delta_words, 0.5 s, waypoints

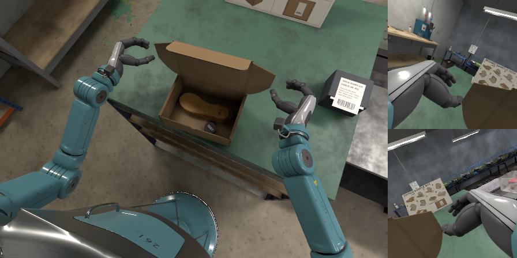R 206 532 299, -35 38 86, 91 -9 41, 34, tips 15 21 125, 21 70 126, 4 71 125. L -195 532 458, 84 38 38, 38 9 -92, 38, tips 15 -20 124, 21 -72 125, 4 -73 125. Base. Camera 707, -8 94 33, 100 8 0

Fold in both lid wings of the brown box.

R up 1 near 1 tipaway 0 close 2t500502500i500500499m500500499 L up 1 tipaway 0 close 11t500496500i500504500m500503500 B500500500
